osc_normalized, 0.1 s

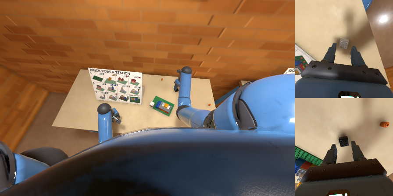R 505 -397 796, 0 0 -100, 19 -98 0, 46. L 339 195 797, 0 0 -100, -48 88 0, 47. Base. Camera 90 -13 1582, 42 -9 -90, -22 -98 0

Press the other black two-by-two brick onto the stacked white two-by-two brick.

[0.000, 0.000, 0.000, 0.000, 0.000, 0.000, 0.01, 0.000, 0.000, 0.000, 0.000, 0.000, 0.000, 0.01, 0.000, 0.000, 0.000]
